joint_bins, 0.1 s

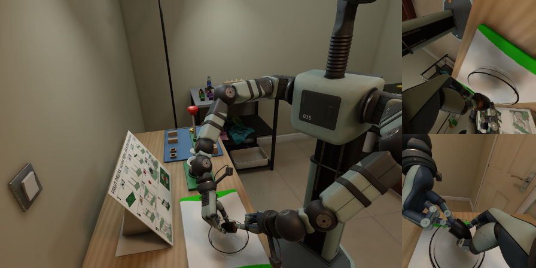R joints 100 10 31 64 -16 -23 -18, 601 14 940, -30 49 -82, 86 51 -2, 13, tips 11 22 105, 12 57 106, 6 37 53, -8 37 47. L joints 101 23 34 73 -17 -44 159, 578 47 951, 52 -78 -35, 79 28 55, 0, tips 11 -33 104, 14 -40 105, 6 -37 58, -8 -35 51. Torso joints 795. Base. Camera 931 418 1529, -49 -75 -45, -81 58 -7

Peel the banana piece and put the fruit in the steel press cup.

128 128 128 128 128 128 128 0 128 128 128 128 128 128 128 128 128 128 128 128 128 128 128 126 128 127 128 0 128 133 129 127 123 130 128 128 129 128 129 129 128 128 128 128
